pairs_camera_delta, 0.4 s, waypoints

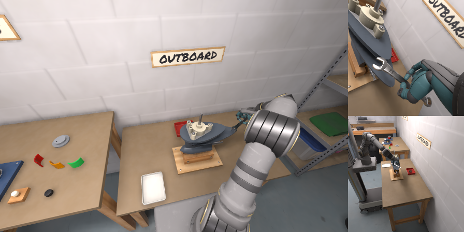R 349 33 718, 0 72 69, -56 -57 60, 3, tips 15 27 91, 16 48 92, 6 38 53. Base. Head -12 44. Camera 818, 0 -72 -69

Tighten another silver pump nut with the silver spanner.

position x=-80 y=-57 z=+1 rotation rx=-5.3 ry=-5.3 rz=-10.8 grip=-3 thumb thumb_x=+1 thumb_y=+6 thumb_z=-3 index index_x=+0 index_y=-4 index_z=-1 middle middle_x=+0 middle_y=+0 middle_z=+0 | base forward=+0 left=+1 turn_left=+0.0 | head pan=+0.1 tilt=+0.0
